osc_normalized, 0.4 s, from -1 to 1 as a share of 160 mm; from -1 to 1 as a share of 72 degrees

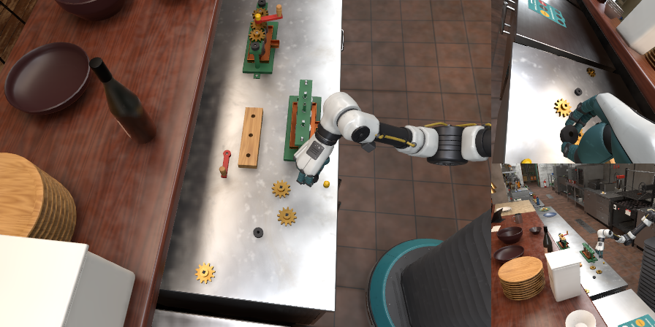R 535 -284 114, 0 0 -100, 74 67 0, 20, tips 15 29 124, 23 64 126, 5 62 125, -11 42 56, -22 42 51. Base. Camera 641 140 1078, 8 -45 -89, -99 4 -11

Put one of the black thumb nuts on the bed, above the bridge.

[0.076, -0.526, 0.180, 0.000, 0.002, 0.075, 0.90, 0.000, 0.000, 0.000, 0.000, 0.000, 0.000, 0.000, 0.000, 0.000, 0.000, 0.000, 0.000, 0.000, 0.000, 0.000, 0.000, 0.000, 0.000]
